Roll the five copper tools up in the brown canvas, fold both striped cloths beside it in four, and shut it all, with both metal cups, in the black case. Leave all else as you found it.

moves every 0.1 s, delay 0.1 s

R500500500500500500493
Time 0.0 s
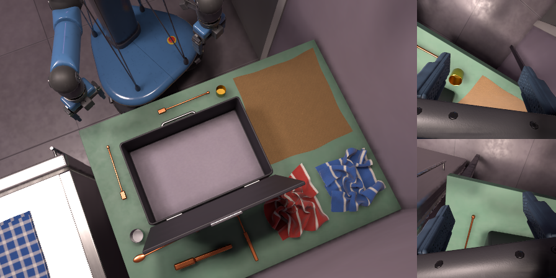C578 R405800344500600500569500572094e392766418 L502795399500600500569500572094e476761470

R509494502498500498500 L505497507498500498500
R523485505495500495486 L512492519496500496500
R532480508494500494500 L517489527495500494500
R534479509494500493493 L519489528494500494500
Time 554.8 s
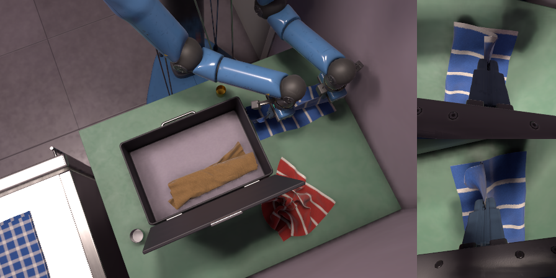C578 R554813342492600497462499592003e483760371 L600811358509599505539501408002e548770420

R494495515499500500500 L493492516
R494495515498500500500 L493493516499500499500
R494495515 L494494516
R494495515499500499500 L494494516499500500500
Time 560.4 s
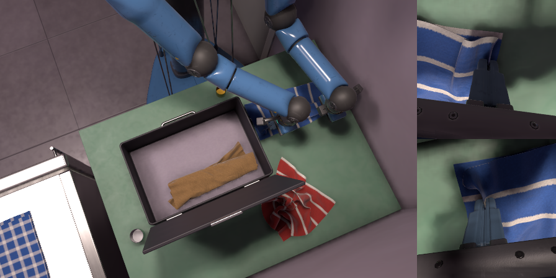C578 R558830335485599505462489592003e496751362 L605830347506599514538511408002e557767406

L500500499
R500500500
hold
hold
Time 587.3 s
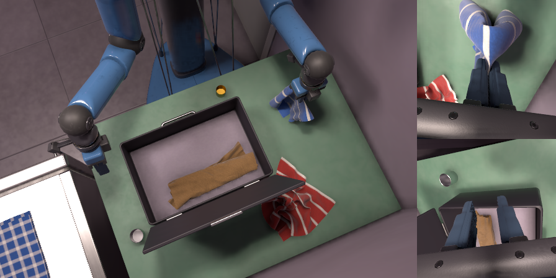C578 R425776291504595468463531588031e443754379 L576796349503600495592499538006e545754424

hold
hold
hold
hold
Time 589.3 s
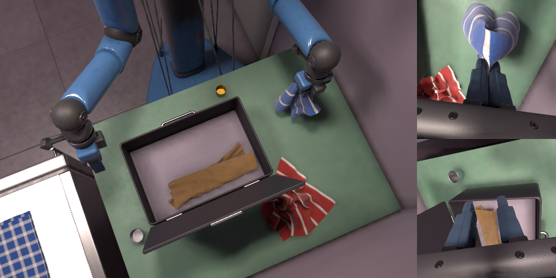C578 R425764290504595468463531588031e443742379 L576784349502600495593500538006e545742424

hold
L495490495499500502500
L491480490497500504500
L490476489496500504500
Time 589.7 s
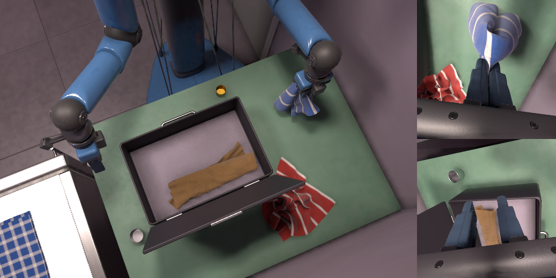C578 R425764291504595468463531587031e443742379 L574779347500600492592503538006e545742423

L489477489496500504500
L489477489496501504500
L489478489496501505500
L483482488497500505500
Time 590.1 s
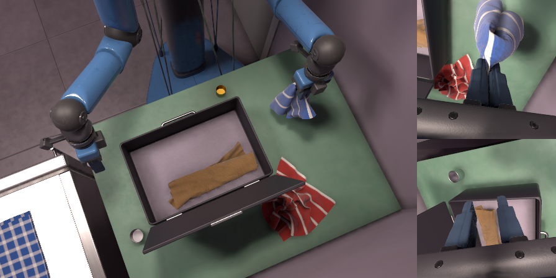C578 R425764290504595468463531588031e443742379 L569769342494599486592511537006e547742419

L476487487497500505500
L473489487497501505500
L473488487497501505500
L473488487497501505500
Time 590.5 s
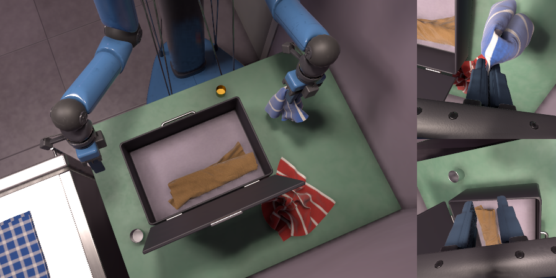C578 R425764290504595468463531588031e443742379 L558764336487598482591519536006e547742416

L473490487498501505500
L471494488499500504500
L469499489499500504500
L469501489499501504500
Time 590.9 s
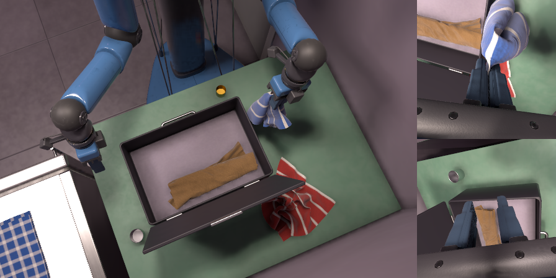C578 R425764290504595468463531588031e443742379 L545761331481596480590525535006e546742412

L468500489499501504500
L467500489499500505500
L468501489499500504500
L469501489499500504500
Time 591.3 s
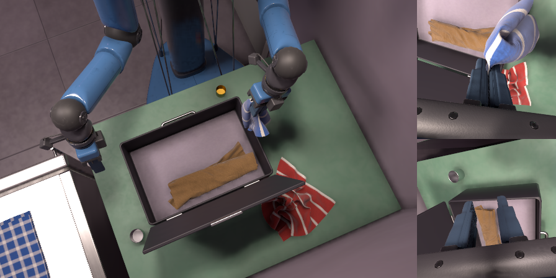C578 R425764290504595468463531588031e443742379 L530762326476595480589530534006e545741409

L469501490499500504500
L468501490500501503500
L468501489500501503500
L470504490500500504500
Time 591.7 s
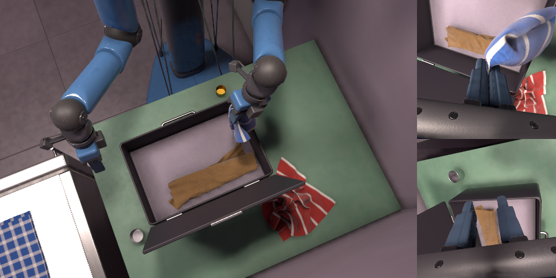C578 R425764290504595468463531588031e443742379 L516762321471594480588534533006e542740405

L472508492500500504500
L472509493499500504500
R500499501 L472509493499500503500
L472509492500500503500
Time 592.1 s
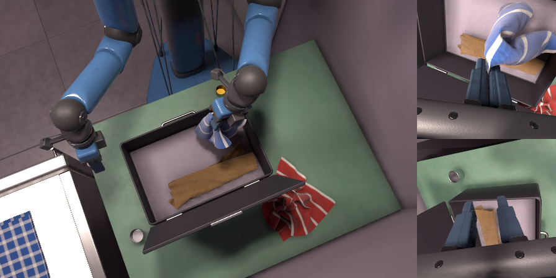C578 R425764291504595468463531588031e443742379 L503766317467592479586539533006e540740403

L472509492500500504500
L472510492500501504500
L473510492500501503500
L473509492500500503500
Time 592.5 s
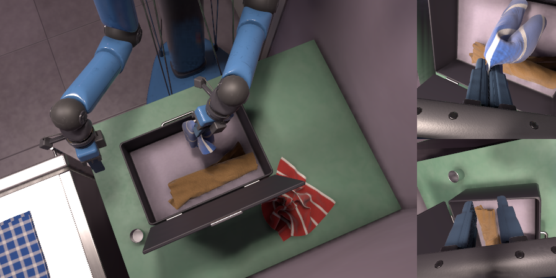C578 R425764291504595468463531588031e443742379 L491771313462590480584543533006e537738399

L473510493500500503500
L477511494500500503500
L482513495500500503500
L485515495500500503500
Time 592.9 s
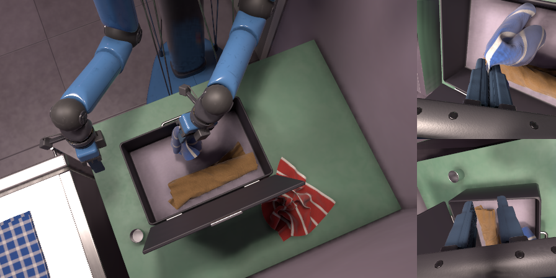C578 R425764291504595468463531588031e443742379 L481777311458589480582546533006e534737396

L485515495500500502500
L485514495500500502500
L484514496500500502500
L484515496500500502500
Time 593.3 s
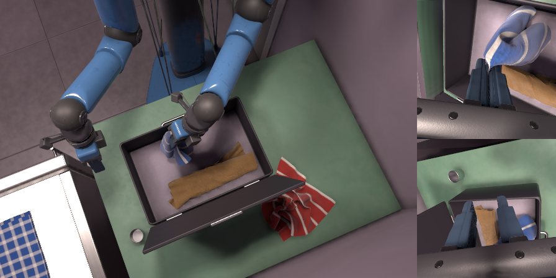C578 R425764291504595468463531588031e443742379 L474783308456588481581548533006e531736393

L485514496500500502500
L491508497
hold
hold
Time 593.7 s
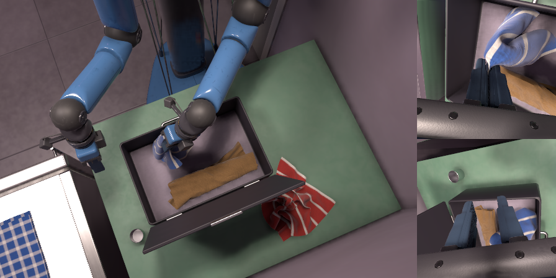C578 R425764291504595468463531588031e443742379 L469787307454587481580550533006e530735391

hold
hold
hold
hold
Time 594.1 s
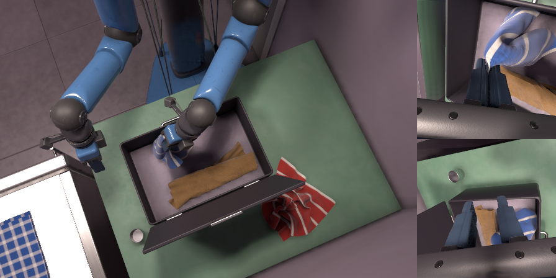C578 R425764291504595468463531588031e443742379 L470787307454587481580550533006e530735391

hold
hold
hold
hold
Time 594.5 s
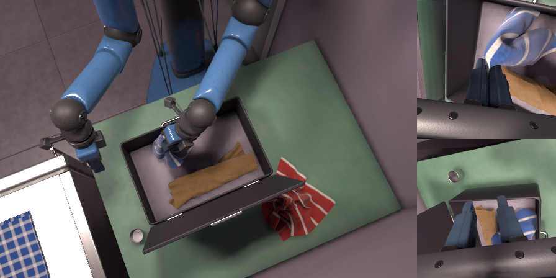C578 R425764291504595468463531588031e443742379 L469787307454587481580550533006e530735391

hold
hold
R500500500
hold
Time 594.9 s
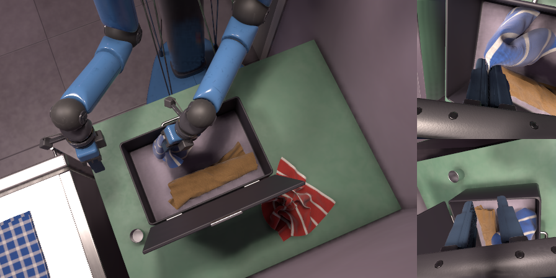C578 R425764291504595468463531588031e443742379 L469787307454587481580550533006e530735391

L500500501501500500500
hold
hold
hold
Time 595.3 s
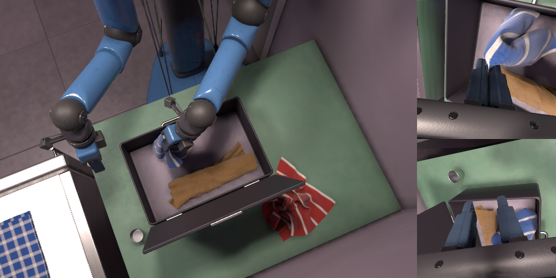C578 R425764291504595468463531588031e443742379 L469787307454587482580550534006e530735391

hold
hold
hold
hold
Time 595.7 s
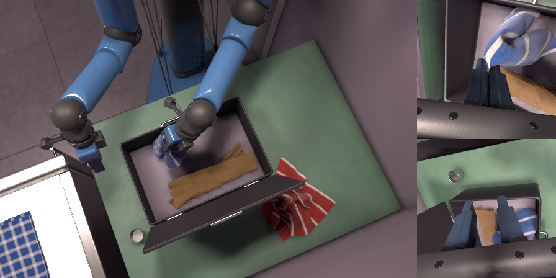C578 R425764291504595468463531588031e443742379 L469787307454587482580550534006e530735391

hold
hold
hold
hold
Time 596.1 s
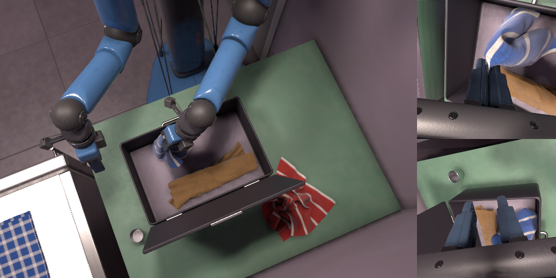C578 R425764291504595468463531588031e443742379 L469787307454587482580550534006e530735391

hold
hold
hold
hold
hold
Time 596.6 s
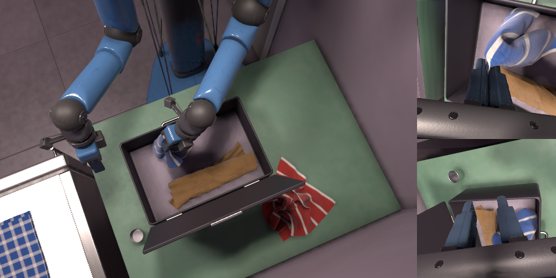C578 R425764291504595468463531588031e443742379 L469787307454587482580550534006e530735391

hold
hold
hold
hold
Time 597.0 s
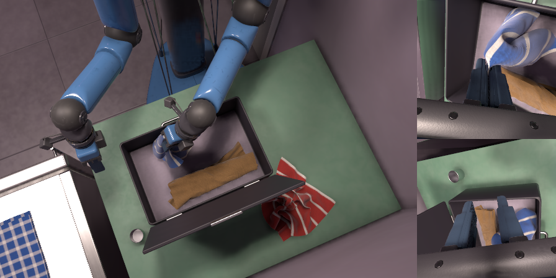C578 R425764291504595468463531588031e443742379 L469787307454587482580550534006e530735391

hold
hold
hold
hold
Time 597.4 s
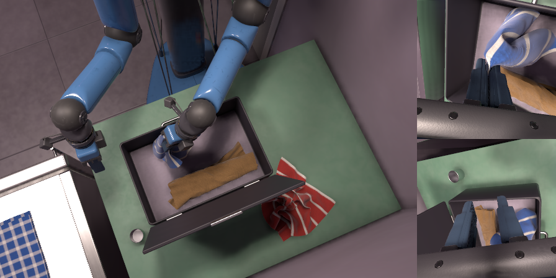C578 R425764291504595468463531588031e443742379 L469787307454587482580550534006e530735391

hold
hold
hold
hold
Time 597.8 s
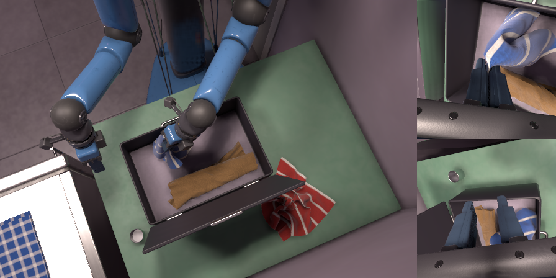C578 R425764291504595468463531588031e443742379 L469787307454587482580550534006e530735391

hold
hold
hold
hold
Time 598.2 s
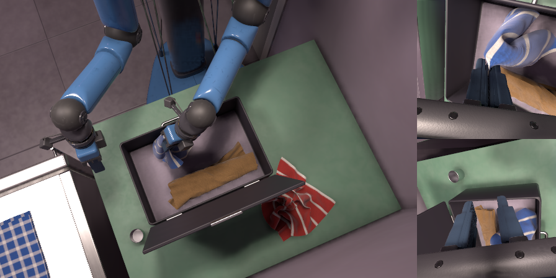C578 R425764291504595468463531588031e443742379 L469787307454587482580550534006e530735391

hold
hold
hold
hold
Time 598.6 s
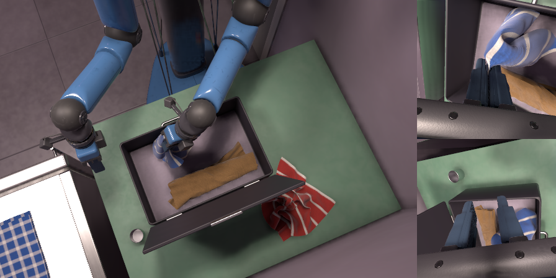C578 R425764291504595468463531588031e443742379 L469787307454587482580550534006e530735391

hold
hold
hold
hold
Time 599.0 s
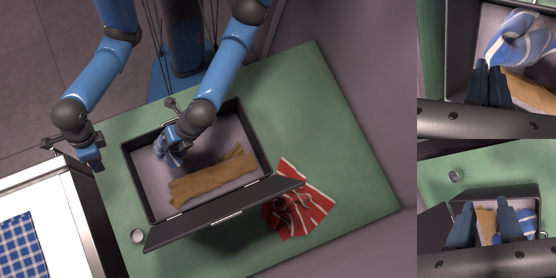C578 R425764291504595468463531588031e443742379 L469787307454587482580550534006e530735391

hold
L502508500
L503517500
L502519500
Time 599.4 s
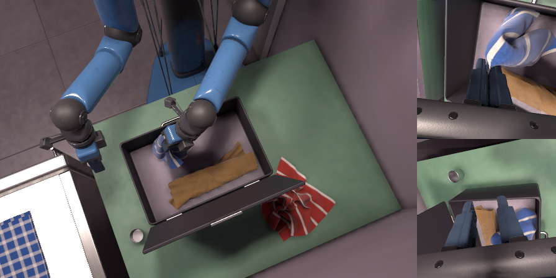C578 R425764291504595468463531588031e443742379 L470790307454587482580549533006e530735391

L504518500
L508515503
L512511505
L514509506
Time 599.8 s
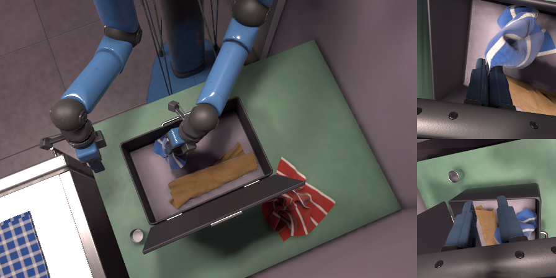C578 R425764290504595468463531588031e443742379 L473798308454587482580550534006e531735392

L514509506
L514509506
L514508505
L513509505
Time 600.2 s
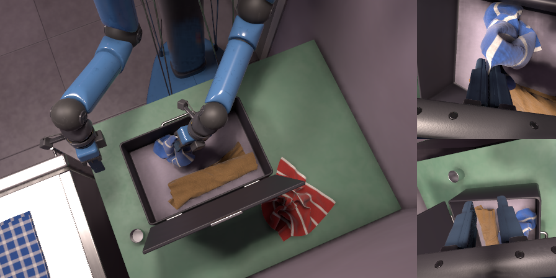C578 R425764291504595468463531587031e443742379 L479801310454587481580550534006e534737395

L512510505
L511510505
L511509505501500499500
L512509505
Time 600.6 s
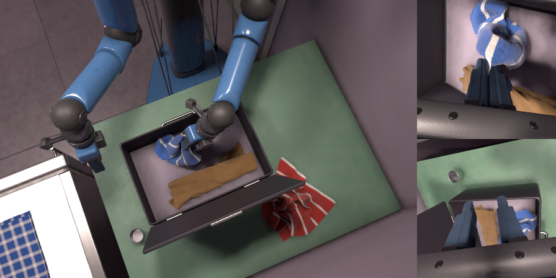C578 R425764291504595468463531588031e443742379 L484806312454587482580549534006e536738397

L512509505
L512510505501500500500
L512510505
L512511505501500499500
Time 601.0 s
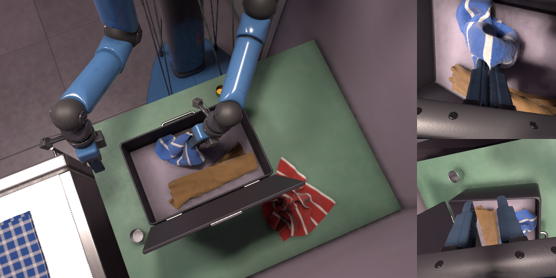C578 R425764291504595468463531588031e443742379 L490810314454587483580549534006e538739399

L512513506501500499500
L512513505501500499500
L512514505501500499500
L512513505501500498500
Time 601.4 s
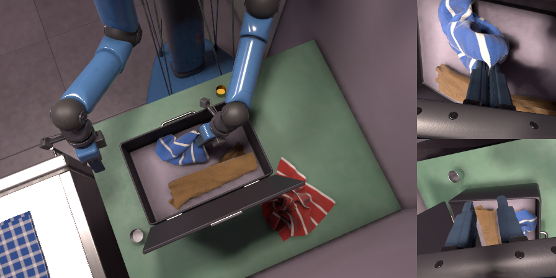C578 R425764291504595468463531587031e443742379 L495816317456588485581547535006e539739400

L512513505501500498500
L510512504501499498500
L509511504501500498500
L509511504501500498500
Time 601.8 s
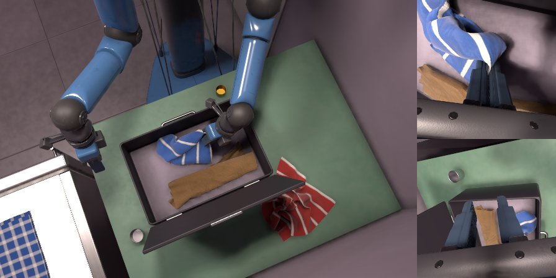C578 R425764291504595468463531588031e443742379 L500822319458590486582544536006e540739400

L508511504501500498500
L508511503501500498500
L508510503501500498500
L505506502
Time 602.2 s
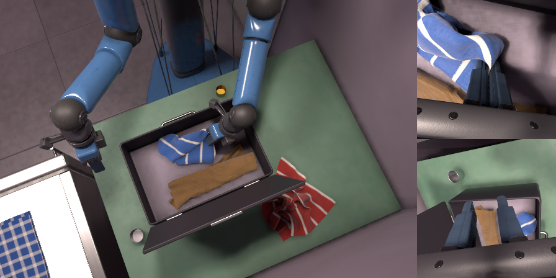C578 R425764291504595468463531588031e443742379 L504827320460591487583541536006e540739399

hold
hold
hold
hold
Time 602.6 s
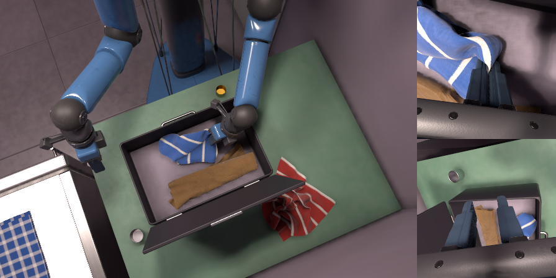C578 R425764291504595468463531588031e443742379 L504828321461591488584541537006e540739399

hold
hold
hold
hold
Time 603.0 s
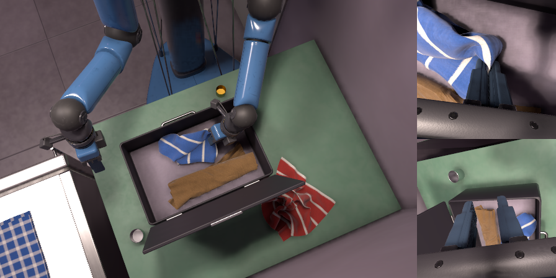C578 R425764291504595468463531588031e443742379 L504828321461591488584541537006e540739399

hold
hold
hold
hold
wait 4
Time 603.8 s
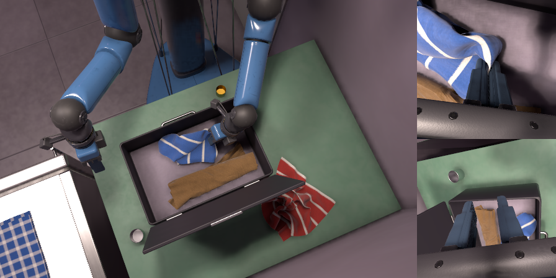C578 R425764291504595468463531588031e443742379 L504828321461591488584541537006e540739399

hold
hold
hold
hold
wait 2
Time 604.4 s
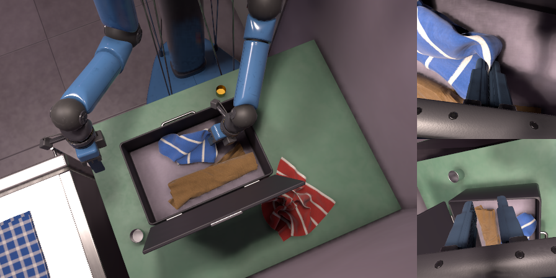C578 R425764291504595468463531588031e443742379 L504828321461591488584541537006e540739399

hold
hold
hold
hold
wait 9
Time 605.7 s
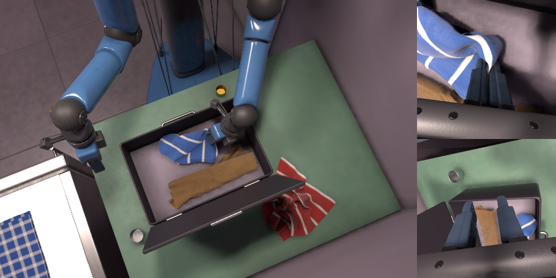C578 R425764291504595468463531588031e443742379 L504828321461591488584541537006e540739399

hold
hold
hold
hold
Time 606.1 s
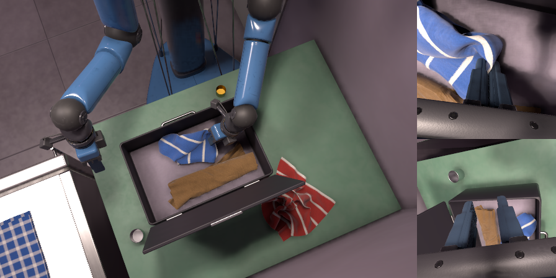C578 R425764291504595468463531588031e443742379 L504828321461591488584541537006e540739399

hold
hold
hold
L498489499500500499500
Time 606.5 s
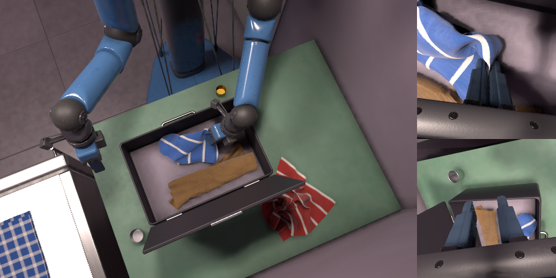C578 R425764291504595468463531588031e443742379 L504828321461591488584541537006e540739399

L495478497499500498500
L493474497499500498500
L493475497500500498500
L493475497500500498500
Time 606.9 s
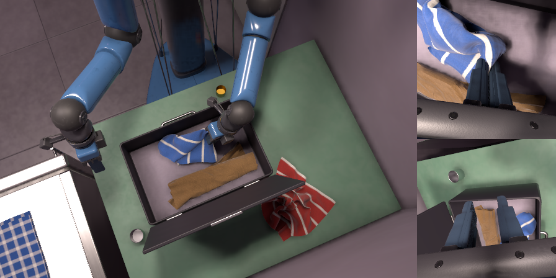C578 R425764291504595468463531587031e443742379 L502817319464592487585538536006e540739402

L493475496499500498500
L495474496
L497473497499500499500
L498472498499500498500
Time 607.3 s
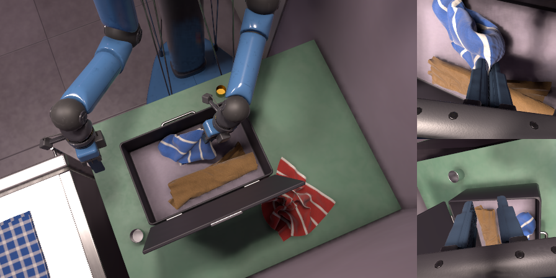C578 R425764291504595468463531588031e443742379 L500806318466593485586537536006e539740403

L498472498499500498500
L498472498499500499500
L498472497499500499500
L498473497499500498500
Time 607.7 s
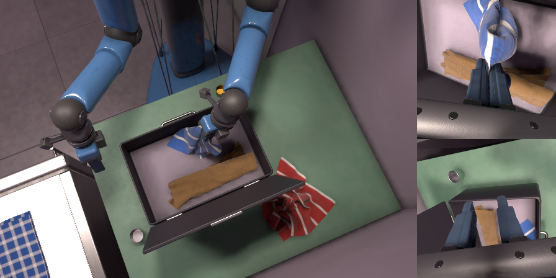C578 R425764291504595468463531587031e443742379 L499793317469594483587535535006e539740404

L499473498499501498500
L506473501499503498500
L515473504498504497500
L519473505497505497500
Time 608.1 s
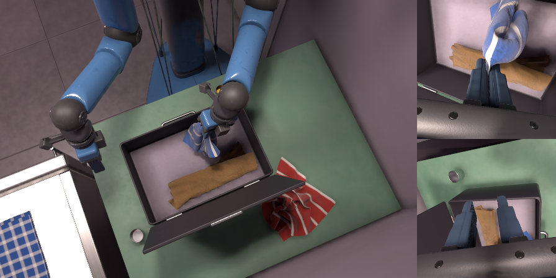C578 R425764290504595468463531588031e443742379 L502781317472594482589533531006e539740404

L520474505497506497500
L520474505498505497500
L519474505498505497500
L518474504498505497500
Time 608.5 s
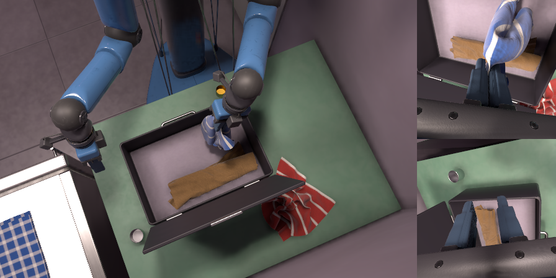C578 R425764291504595468463531587031e443742379 L511769319474594480593530522006e541740405

L519475505498506497500
L523484509497510496500
L526494513496513494500
L528499514496514493500
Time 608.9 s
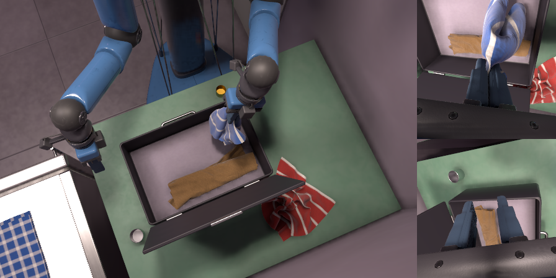C578 R425764290504595468463531588031e443742379 L520762323477595479597525507006e543741407

L528499515496515493500
L528499515496515493500
L528499514496514493500
L528499513496514493500
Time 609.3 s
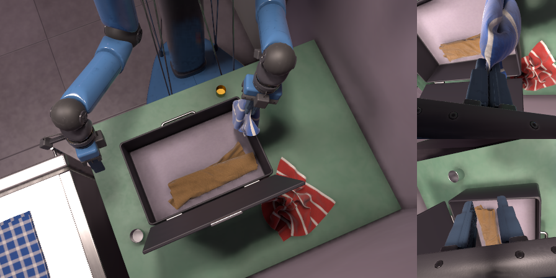C578 R425764291504595468463531587031e443742379 L533761330482596477598515484006e545742414

L528499513496515493500
L528499514496515493500
L526499516496514493500
L521502519498514493500
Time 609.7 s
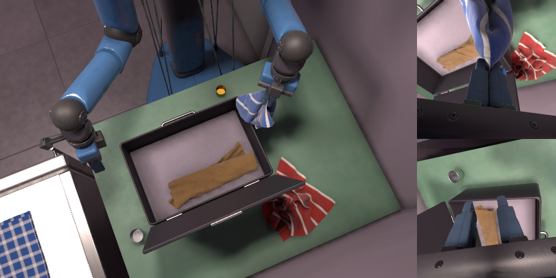C578 R425764291504595468463531588031e443742379 L546761336486596474592503461006e545742421

L516505522500514493500
L515506523500514493500
L514507523500514493500
L514507523500513493500
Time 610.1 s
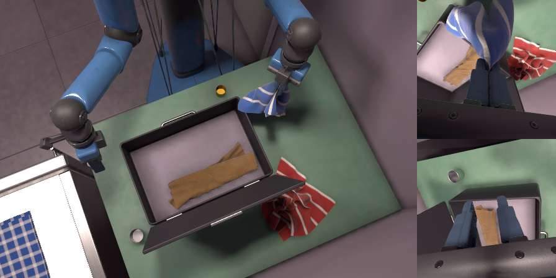C578 R425764291504595468463531588031e443742379 L553764346491597477581494442006e544742430

L515506523500513493500
L515506523500514493500
L514507523500514492500
L514507523500513492500
